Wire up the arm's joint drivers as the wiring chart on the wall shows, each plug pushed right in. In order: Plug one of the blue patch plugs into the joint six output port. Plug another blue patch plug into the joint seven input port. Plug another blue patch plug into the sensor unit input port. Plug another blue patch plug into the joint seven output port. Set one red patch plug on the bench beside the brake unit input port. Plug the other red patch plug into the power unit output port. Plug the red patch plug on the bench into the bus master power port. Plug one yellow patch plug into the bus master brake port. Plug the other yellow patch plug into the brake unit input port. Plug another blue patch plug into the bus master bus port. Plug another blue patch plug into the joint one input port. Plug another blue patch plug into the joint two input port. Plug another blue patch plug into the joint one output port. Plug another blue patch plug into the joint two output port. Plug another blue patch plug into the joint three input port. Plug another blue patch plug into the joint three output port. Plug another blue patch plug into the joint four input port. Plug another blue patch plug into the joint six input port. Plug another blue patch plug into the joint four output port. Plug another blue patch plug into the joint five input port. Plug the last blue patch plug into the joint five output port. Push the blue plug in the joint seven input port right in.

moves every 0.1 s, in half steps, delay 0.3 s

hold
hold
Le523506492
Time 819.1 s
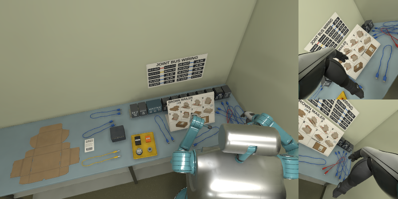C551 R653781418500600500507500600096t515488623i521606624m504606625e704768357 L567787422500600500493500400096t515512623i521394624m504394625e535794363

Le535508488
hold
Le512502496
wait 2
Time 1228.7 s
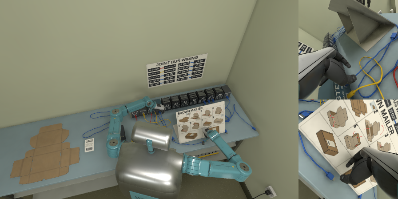C551 R603851432521598505474501597016t515525625i515569626m506544574e625790340 L511846489500600502402500479015t515474624i515432625m506457574e427789447

hold
R500500500
hold
R500504500
R497514500
R494526498503500500500
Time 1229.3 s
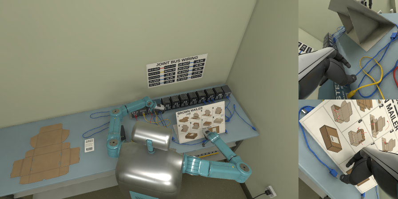C551 R604855431521598505474501597016t515525625i515569626m506544574e624791339 L511846489500600502402500479015t515474624i515432625m506457574e427789447

R494538498
R494542498500498500500
R496540499500498500500
R497534498
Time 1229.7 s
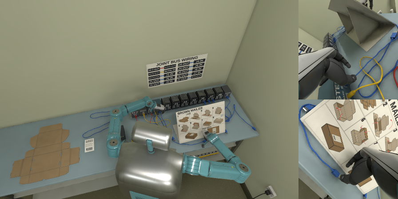C551 R603859431521598506474500597016t515525625i515569626m506544574e624792339 L511846489500600502402500479015t515474624i515432625m506457574e427789447

R498526499
R500518500
R500512500
R500508500
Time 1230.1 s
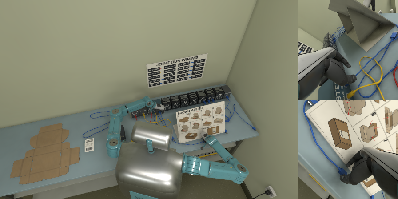C551 R602867430521598506474500596016t515525625i515569626m506544574e623797340 L511846489500600502402500479015t515474624i515432625m506457574e427789447

hold
hold
hold
Rt500506500i500493500
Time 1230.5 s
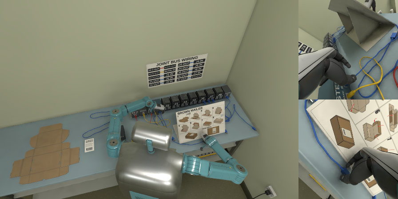C551 R602870430521598506474500596016t515525625i515569626m506544574e622798340 L511846489500600502402500479015t515474624i515432625m506457574e427789447

hold
Ri501493500
Rt500505500i501492500
Rt500505500i501493500
Rt500505500i501493500
Rt501504499i501494498
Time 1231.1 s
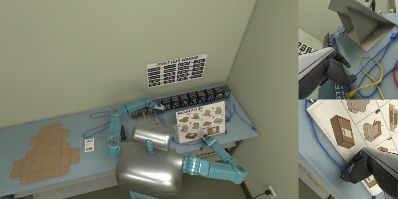C551 R602870430521598506473500596008t515530625i515563626m506544574e622799340 L511846489500600502402500479015t515474624i515432625m506457574e427789447

Rt501511496i502487495m500500497
Rt502518493i503481492
Rt502520493m500500497
R498498499t502521493i504481492m500500497 L497498498
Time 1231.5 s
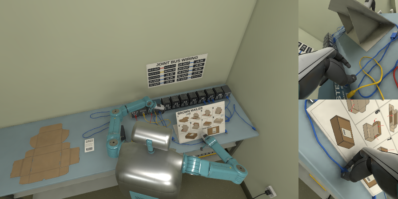C551 R602869430521598506473499596004t515532625i516559627m506544574e622798340 L511846489500600502402500479015t515474624i515432625m506457574e427789447

R497492498t502520493m500500497 L491492491498500499500
R494484498i503481492m500500497 L483484486
R488476496m500500497 L475474477497500500500
R476468495499496502500 L469468471497498500500
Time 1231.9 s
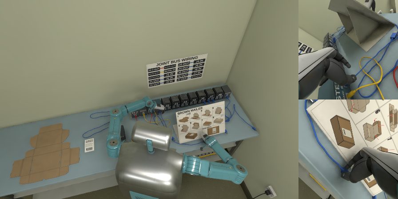C551 R602870430521598506473500596003t515532624i517557626m506544571e622798340 L511846489500600502402500479015t515474624i515432625m506457574e427789447

R461462492498492503500t505519494i500481492m500500497 L464466467
R444460492497484505500 L466468469498496499500
R427462492497476508500t506519494m500500497 L469470471498494499500e457478492
R413464492496470509500 L473474476497492500500e466480493
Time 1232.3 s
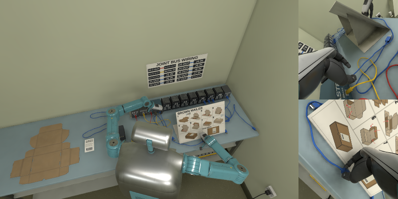C551 R599865429520598506472500596002t513533624i519557626m507544567e623796339 L506841484500600501402500478015t515474624i515432625m506457574e420786447

R403462492496466509500 L477478477497492500500e469482492
R398462492495464511500t505520493m500501499 L479480478500492500500
R398464492493464510500 L476478478500492500500
R398464492493464510500 L476478478499490502500
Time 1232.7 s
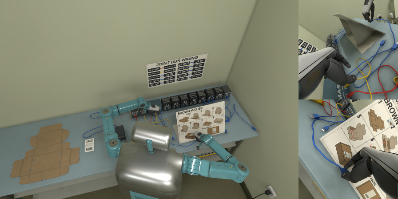C551 R584856428515599507457500590003t514532624i518557626m507544564e623795341 L499835478500600500403500474015t515474624i515432625m506457574e410782445

R398464492493464510500 L478478479499490502500
R402462500491466509500e475528573 L479480478500492500500
R410460510493470507500 L477482477498492499500
R422460528495476504500t505520493 L474486474498492499500
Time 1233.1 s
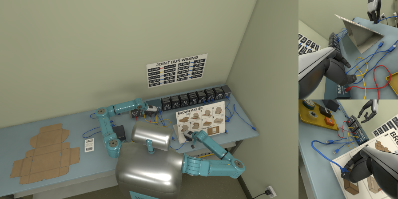C551 R562848426506600505435500576003t515532624i518557626m507545563e621801350 L495830473500600500405500467015t515474624i515432625m506457574e403779443

R433460546499482502500 L472492473500492500500
R448456566500490500500 L471494472500492500500
R461454580503496500500 L469496468500492500500
R468452590504498498500 L469500468499494502500
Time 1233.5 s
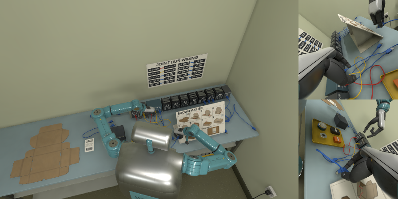C551 R542840427501600501419500559004t515532624i518557626m507545563e614807367 L490826468501600500408500461015t515474624i515432625m506457574e397777440

R469452593505500496500 L469500468499494502500
R469452596508502496500 L469500471500494500500
R469456596509502494500 L471500472500494500500
R470458594511504495500 L476500475
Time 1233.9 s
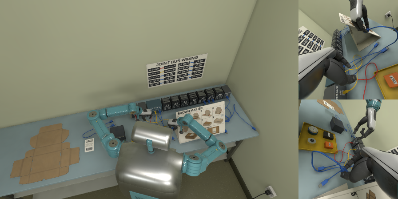C551 R533830444502600502416500555004t517532625i518557626m507545563e603806387 L483825461500600500410500456015t515474624i515432625m506457574e390777435

R470460594513506492500 L478500479
R473464591514506490500 L482500485
R476470579513506492500 L485500487
R482478561512504494500 L487502491
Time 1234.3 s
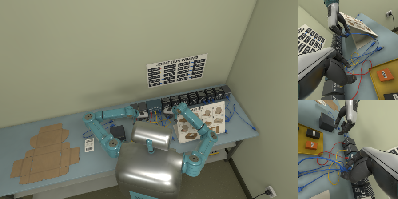C551 R526821464505600507417500556004t517532625i518557626m507545563e591799402 L477825455500600500412500453015t515474624i515432625m506457574e384777430

R487484542511504495500 L492500494
R494492525
L498500499500498500500
hold
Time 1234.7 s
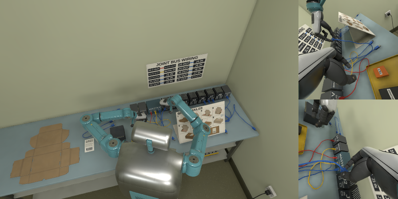C551 R521814481512598515419501559004t517532625i518557626m507545563e579791412 L473826452500600500412500453015t515474624i515432625m506457574e381776427

hold
R500500500
hold
hold
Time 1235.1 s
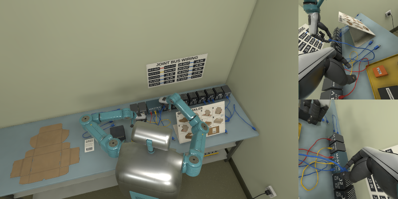C551 R520813485513598517420500560004t517532625i518557626m507545563e577790413 L473826452500600500412500452015t515474624i515432625m506457574e380776426

hold
hold
hold
hold
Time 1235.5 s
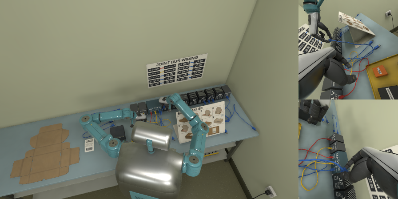C551 R520813485513598517420500560004t517532625i518557626m507545563e577790413 L473826452500600500412500452015t515474624i515432625m506457574e380776426

hold
hold
hold
hold
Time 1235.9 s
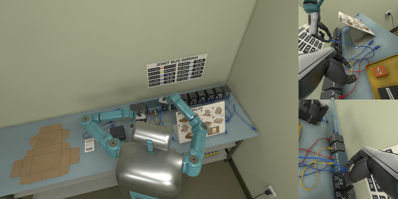C551 R520813485513598517420500560004t517532625i518557626m507545563e577790413 L473826452500600500412500452015t515474624i515432625m506457574e380776426

hold
hold
hold
hold
